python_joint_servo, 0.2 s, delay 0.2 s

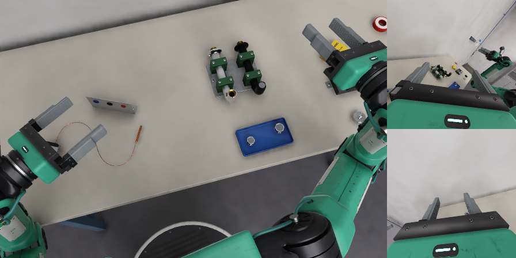R joints 26 48 47 143 -110 96 36, 412 -439 451, 98 12 -14, 7 -95 -31, 62. L joints 38 12 -12 142 -117 79 27, 446 32 388, 42 -91 -9, -83 -42 36, 110. Torso joints 651. Camera 153 -76 963, 31 -13 -94, -38 -92 0
right.servo_j([0.450, 0.829, 0.812, 2.496, -1.922, 1.670, 0.620])
right.gripper.move(0.062)
left.servo_j([0.665, 0.212, -0.212, 2.470, -2.042, 1.375, 0.469])
left.gripper.move(0.110)
torso.move(0.651)

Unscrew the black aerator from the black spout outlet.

right.servo_j([0.268, 0.965, 0.762, 2.487, -1.875, 1.726, 0.757])
right.gripper.move(0.044)
left.servo_j([0.664, 0.213, -0.211, 2.470, -2.042, 1.375, 0.468])
